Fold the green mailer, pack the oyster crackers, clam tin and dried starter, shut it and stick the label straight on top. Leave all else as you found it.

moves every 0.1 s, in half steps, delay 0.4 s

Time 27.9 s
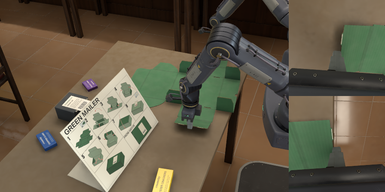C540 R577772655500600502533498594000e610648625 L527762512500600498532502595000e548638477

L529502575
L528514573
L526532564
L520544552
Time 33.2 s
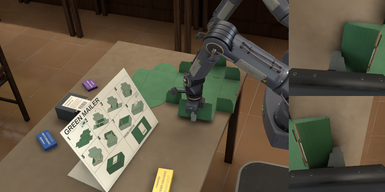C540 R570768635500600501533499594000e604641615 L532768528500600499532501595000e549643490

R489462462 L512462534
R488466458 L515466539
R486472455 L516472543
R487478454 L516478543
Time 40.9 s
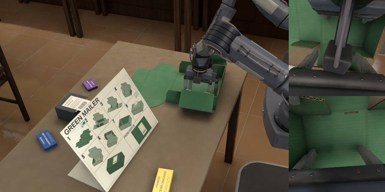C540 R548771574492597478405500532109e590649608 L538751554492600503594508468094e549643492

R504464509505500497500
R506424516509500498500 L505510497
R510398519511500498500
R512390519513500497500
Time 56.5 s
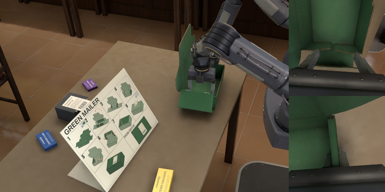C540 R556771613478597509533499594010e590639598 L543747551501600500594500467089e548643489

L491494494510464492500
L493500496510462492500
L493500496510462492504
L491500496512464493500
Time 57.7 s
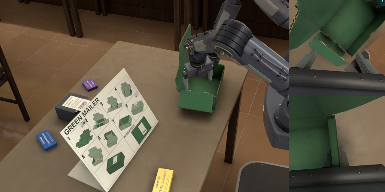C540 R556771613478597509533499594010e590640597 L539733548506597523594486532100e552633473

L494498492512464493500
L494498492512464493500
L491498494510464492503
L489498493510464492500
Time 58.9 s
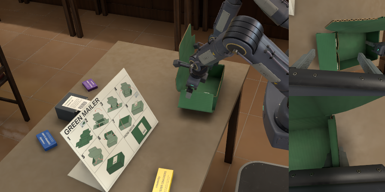C540 R556771613479597509533499595010e590639597 L532732543493588547539459582110e558626464

L503576505529500491500
L508568525518500494500
L512550536
L514516536
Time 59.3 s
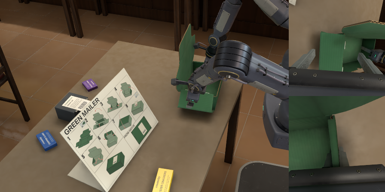C540 R556771613479597509533499595010e590639597 L530742539494578563526441576110e549638452

L512488528
L512468528
L515462532500500500500
L513460538
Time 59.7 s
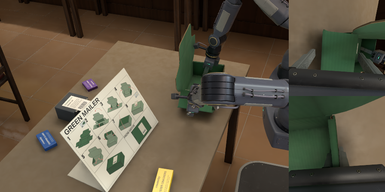C540 R556771613478597509533499595010e590639597 L532755545497571571524432569110e539659446

L515466541
L515472541
L515480539
L514486534
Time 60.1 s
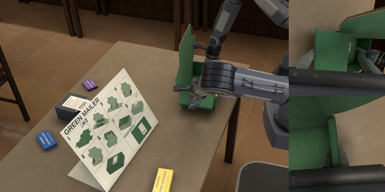C540 R556771613478597509533499595010e590639597 L534748551497571571524432569110e540653453

L510494527500500500486
L505502512
L500508498500500500472
L498510489
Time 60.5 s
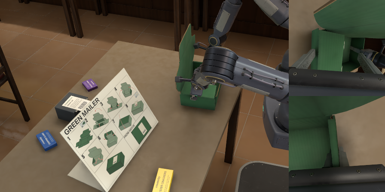C540 R556771613478597509533499595010e590639598 L537743559497571571524432569110e542647461

L498512489502500500460
L498512489502500500471
L498510491500500500500
L499504496
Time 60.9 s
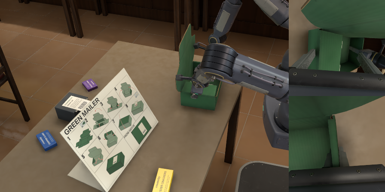C540 R556771613478597509533499595010e590639597 L537744560497571570524432569105e542647464

L500504498498500501495
L503508503485500504500
L504514507471500509495
L504518509466500512500
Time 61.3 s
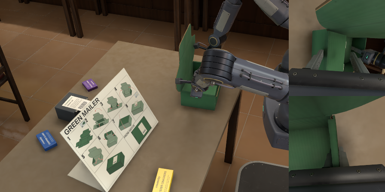C540 R556771613478597509533499595010e590639597 L537746558497571571524432569069e541649462

L503520505464500514493
L500524502464500514500
L501526502464500514492
L500532498462500513500
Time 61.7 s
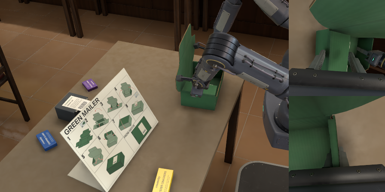C540 R556771613478597509533499595010e590639598 L537749558494579561527443578059e545642472

L500538500464500512492
L499538496470498511500
L500536498477500511490e543526570
L498536493479500509500e531528557
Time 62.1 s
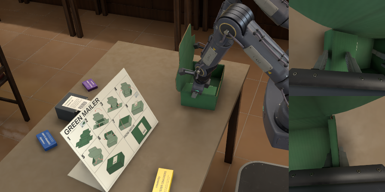C540 R556771613478597509533499595010e590639597 L537753558486591538531468589045e560632497

L499534496482500506490e528530552
L498536491485500504487e522532544
L498540491489500503500e510534533
L498538491493500502500
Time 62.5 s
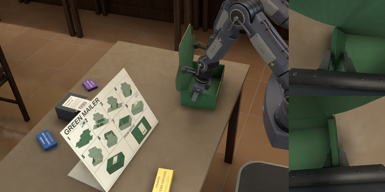C540 R556771613478597509533499594010e590639597 L536760556478596518533489594028e573635516

L498530489496500501500
L498520489
hold
hold
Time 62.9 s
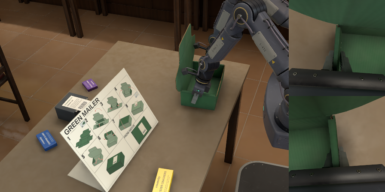C540 R556771613478597509533499594010e590639597 L535765555475596508533501595016e578640524

hold
L500504492498500500497
hold
hold
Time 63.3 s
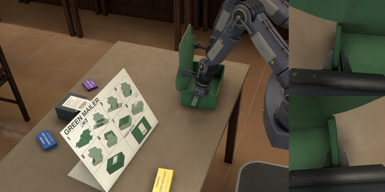C540 R556771613478597509533499594010e590639597 L535768555475596508533501594016e578642526

hold
hold
hold
L499502494498498500497
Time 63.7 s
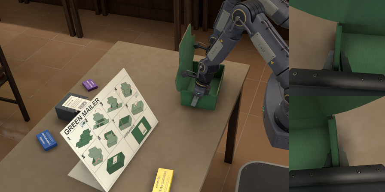C540 R556771613478597509533499594010e590639597 L535768554475596508533501594015e577642526

hold
L499502494498500501497
hold
hold
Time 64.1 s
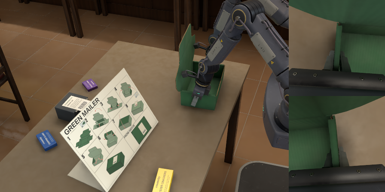C540 R556771613478597509533499594010e590639597 L535768554475596508533501594013e577642526

hold
hold
hold
hold
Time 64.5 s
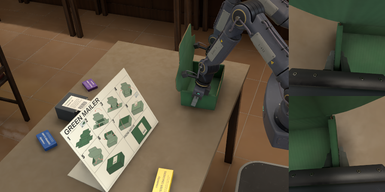C540 R556771613478597509533499594010e590639597 L535768554475596508533501595011e577642526

L501502496498500500497
hold
L501510496
L501518496
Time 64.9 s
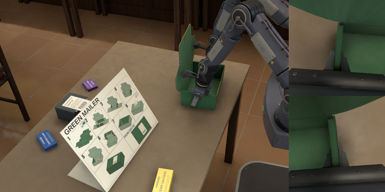C540 R556771613478597509533499594010e590639597 L535768554475596508533501595010e578642526

L501528496
L501536496
L501536496
L501540496
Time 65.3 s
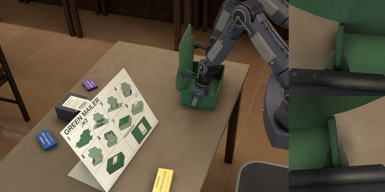C540 R556771613478597509533499595010e590639597 L535768554475596508533501595009e577642526

L501540496
L501540496
hold
hold
